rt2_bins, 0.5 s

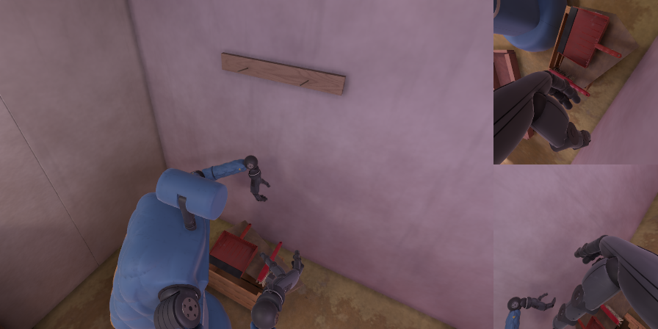R 477 -91 933, -14 98 -17, 96 9 -27, 96, tips 17 -13 122, 29 106 123, 6 107 125, -18 107 121. L 513 512 643, 72 20 -67, 51 51 69, 49, tips 16 -14 123, 27 -80 124, 6 -80 124, -16 -80 121. Camera 332 -645 1780, 6 77 -63, 100 -8 -1

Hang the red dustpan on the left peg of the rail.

0 128 128 128 128 128 128 0 128 128 128 128 128 128 128 128 128 128 128 128 108 129 79 94 139 188 123 128 128 128 128 128 128 128 128 128 128 128 128
